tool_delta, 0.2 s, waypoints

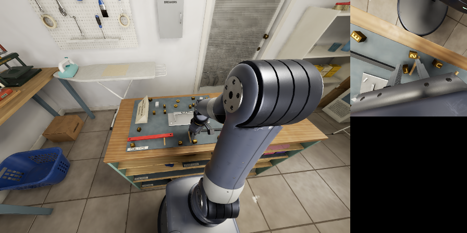R 125 586 375, -1 100 0, -70 0 -71, 38. Base. Head -6 49. Camera 655, 0 75 66, 100 0 0

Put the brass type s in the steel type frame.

R511514503500500541500 B500500500
